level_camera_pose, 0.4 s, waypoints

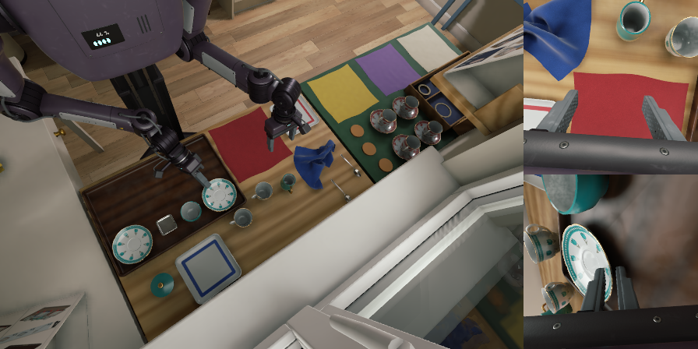R -101 857 279, 57 70 -43, -56 71 42, 13. L 153 747 403, 11 98 -18, -84 0 -55, 77. Base. Camera 886, 11 93 35, 99 -12 0
R475714320557570457444571542013 L538687351511598482416500445077 B500500500

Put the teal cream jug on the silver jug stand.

R472709322557571458443571542013
